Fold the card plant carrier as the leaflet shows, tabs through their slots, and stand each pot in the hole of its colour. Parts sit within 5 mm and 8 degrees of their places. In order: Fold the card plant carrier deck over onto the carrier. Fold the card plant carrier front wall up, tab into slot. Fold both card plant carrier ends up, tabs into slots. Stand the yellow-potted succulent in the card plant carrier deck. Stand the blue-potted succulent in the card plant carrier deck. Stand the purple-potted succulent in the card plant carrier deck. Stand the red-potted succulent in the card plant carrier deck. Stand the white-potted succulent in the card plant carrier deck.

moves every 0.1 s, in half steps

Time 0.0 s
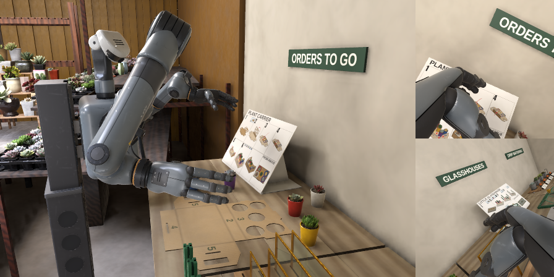C516 R501574411580536549556485419096t517487622i529606624m506607625r482607621e478494446 L519557565563545437428506431096t517513622i529394624m506393625r482393621e418577638

hold
R500496500 L500496500
R500488500e500488500 L500488500e500488500
R500478500e499476498 L500478500e498476501
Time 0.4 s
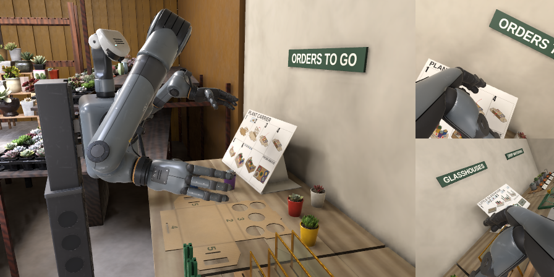C516 R502572411580536549556485419096t517487622i529606624m506607625r482607621e478493447 L519555565563545437428506431096t517513622i529394624m506393625r482393621e418576638

R500466500e499466498 L498466501e498466501
R498458501e501460504 L498458501e502460499
R498448501e501456510 L500448500e506454500
R500452500e500456506 L500452500e504456499
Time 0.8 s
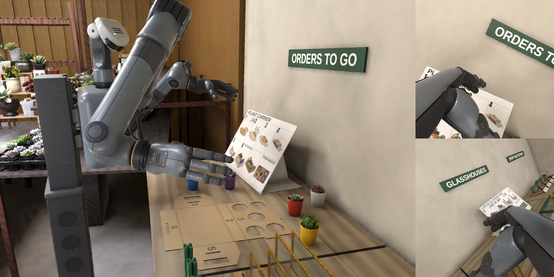C516 R501562411580536549556485419096t517487622i529606624m506607625r482607621e478484448 L519545565563545437428506431096t517513622i529394624m506393625r482393621e419568638

R500456500e501458502 L500456500e502458499
R500462500e499460498 L500462500e498460501
R499462498e499460498 L500460500e500460500
R500458500e500460500 L500458500e500460500
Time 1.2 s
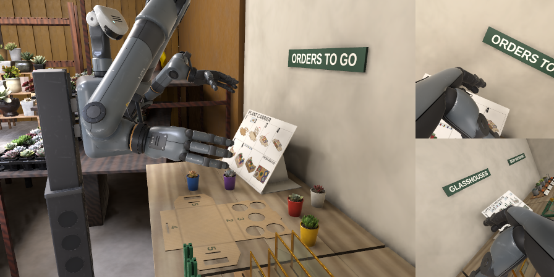C516 R501555411580536549556485419096t517487622i529606624m506607625r482607621e478475448 L519538565563545437428506431096t517513622i529394624m506393625r482393621e419559638

R500456500e501458502 L500456500e500458500
R500460500e499460498 L500462500e498460501
R500462500e499460498 L500462500e500460500
R500460500e500460500 L500460500e500460500
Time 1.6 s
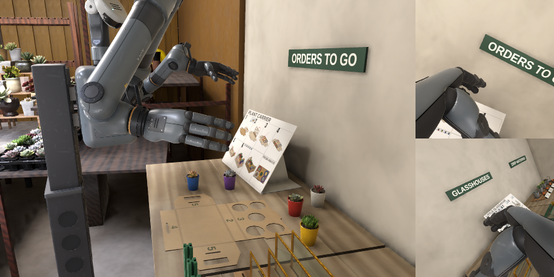C516 R502544411580536549556485419096t517487622i529606624m506607625r482607621e478466448 L519528565563545437428506431096t517513622i529394624m506393625r482393621e419550638

R500460500e500460500 L500458500e500460500
R498460501e499460498 L500460500e500460500
R498460501e499460498 L500460500e500460500
R500462500e499460498 L500462500e498460501
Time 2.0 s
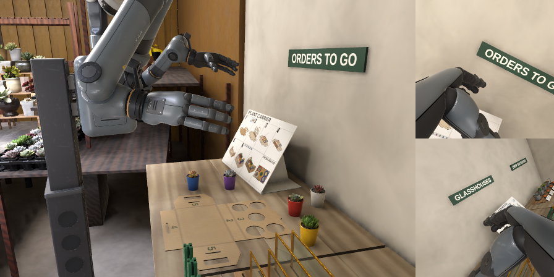C516 R501535411580536549556485419096t517487622i529606624m506607625r482607621e478457448 L519519565563545437428506431096t517513622i529394624m506393625r482393621e419541638

R500462500e501462498 L500462500e498462501
R500462500e501460498 L500462500e498462501
R500466500e500462492 L500466500e496462501
R500476500e499468488 L498476501e494470500
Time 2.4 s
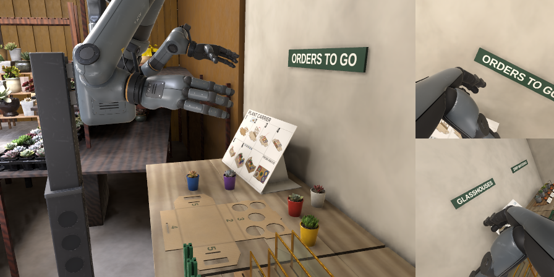C516 R501528411580536549556485419096t517487622i529606624m506607625r482607621e478449447 L519511565563545437428506431096t517513622i529394623m506393625r482393621e419532638

R500486500e500482492 L498488501e496484499
R500496500e500496500
hold
hold
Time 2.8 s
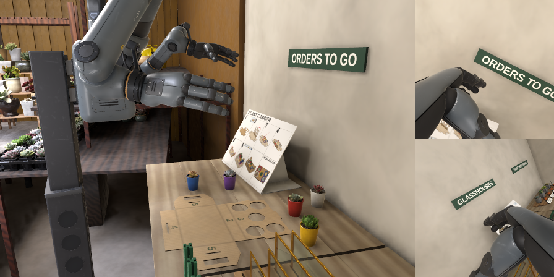C516 R501527411580536549556485419096t517487622i529606624m506607625r482607621e478447446 L519510565563545437428506431096t517513622i529394623m506393625r482393621e418531638

hold
hold
B495500496
B482500484
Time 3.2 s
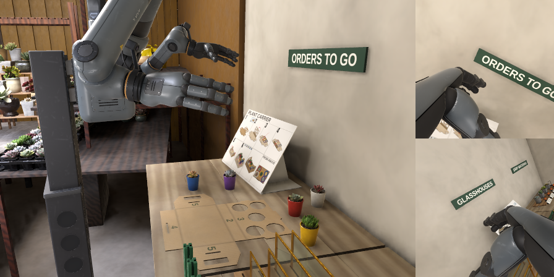C516 R500527411580536548556485419096t517487622i529606624m506607625r482607621e477447446 L519511565563545437427505431096t517513622i529394623m506393625r482393621e418530637

B467501469
R485498490 L487492489 B455502457
B449502453
B451502456
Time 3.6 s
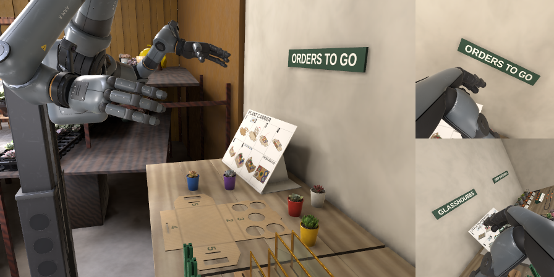C516 R467527391585536538545485412096t517487622i529606623m506607625r482607621e453447431 L505510541555545430419506441096t517513622i529394623m506393625r482393621e416530629

B460501465
R511498511 B475501479
R519498513 B491500494
R521500512 L519508513
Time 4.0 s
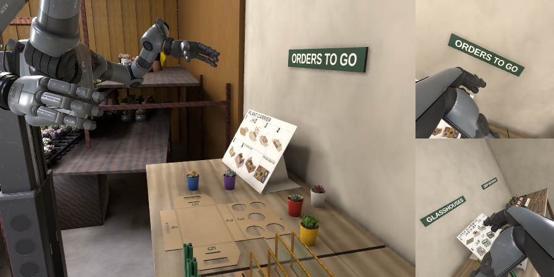C516 R450527384588535533540485410096t517487622i529606623m506607625r482607621e435447423 L496509532551545427416506446096t517513622i529394623m506393625r482393621e413530623

L516506506
hold
hold
hold
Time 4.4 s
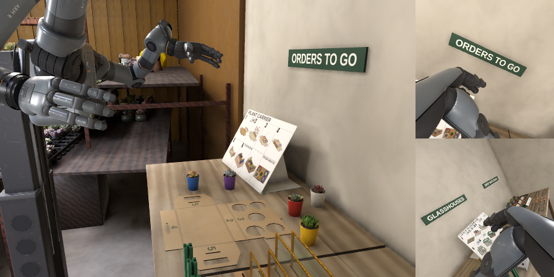C516 R453527385587536533540485410096t517487622i529606623m506607625r482607621e436447424 L499510533551545427416506446096t517513622i529394623m506393625r482393621e413530623

hold
hold
hold
hold
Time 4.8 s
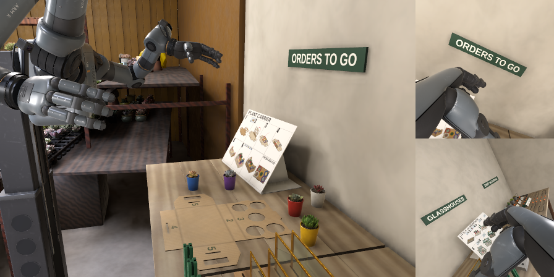C516 R453527386587536533540485410096t517487622i529606623m506607625r482607621e436447424 L499510534551545427416506446096t517513622i529394623m506393625r482393621e413530623

hold
Lm500510501r500504501
Lm500534493r502523500
Li500501500m500554472r505557482
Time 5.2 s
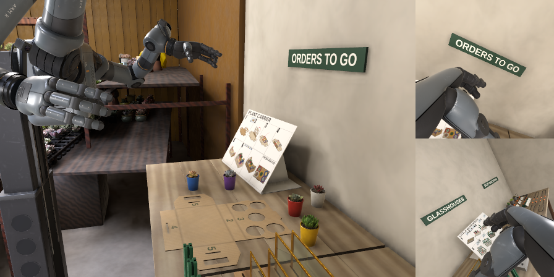C516 R452527385587536533540485410096t517487622i529606623m506607625r482607621e436447424 L498510533551545427416506446090t517513622i529394624m506419621r484410622e413530623

Lm500548458r504559456
Lm500525464r502537451
Lm500508481
Lm500503492
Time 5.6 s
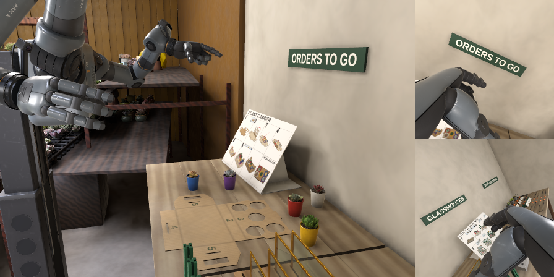C516 R453527385587536533540485410096t517487622i529606623m506607625r482607621e436447424 L499510533551545427416506446071t517513622i529395624m506456580r487461571e413530623

Lm500501494r500500495
Lm500500496r500499496
L500502496496502502500
L497506488486504504500
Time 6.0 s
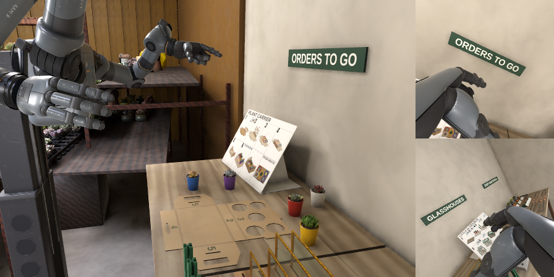C516 R453527386587536533540485410096t517487622i529606623m506607625r482607621e436447424 L499510533550544425416504446071t517513622i529395624m506456575r487460567e413531623

L492510477476506509500e498514496
L488512466464508513500e497516495
L485512459451510519500e495526494
L480512452439514525500e491536491
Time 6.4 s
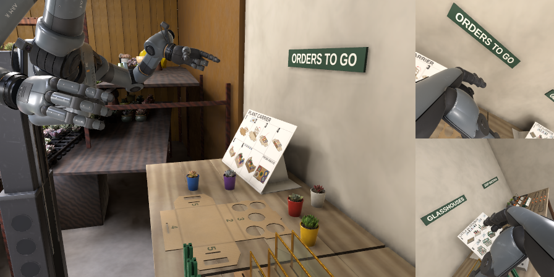C516 R453527385587536533540485410096t517487622i529606623m506607625r482607621e436447424 L495512524540524412414478455071t517513622i529395624m506456575r487460567e413535622

L477510451427514532500e490544487
L476502454417514539500e488548484
L476494458405514547500e484552481
L478490466395514554500e478558477
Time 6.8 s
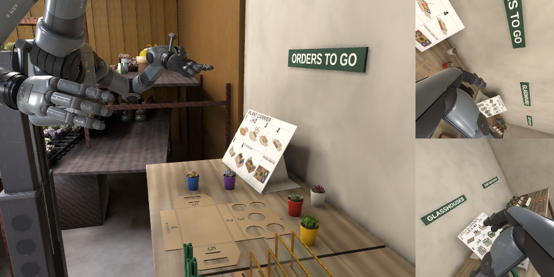C516 R453527386587536533540485410096t517487622i529606623m506607625r482607621e436447424 L490510514532473409426433494071t517513622i529395624m506456575r487460567e410545618

L484486481388512562500e473560475
L493486499380512570500e468562471
L503490516374512575500e462564467
L514500535369510578500e457564461
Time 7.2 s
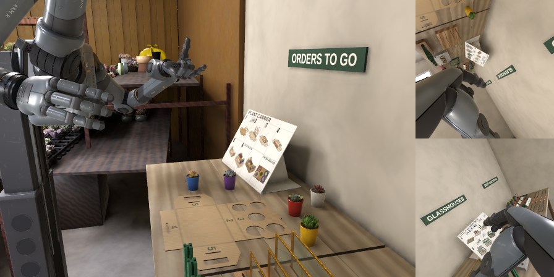C516 R453527385587536533540485410096t517487622i529606623m506607625r482607621e436447424 L490506517555429455469433567071t517513622i529395624m506456575r487460567e404559612

L524516551364510582500e454562458
L530536563359510582500e448556451
L533558571357506581500e445554449
L533580575353502578500e443550445
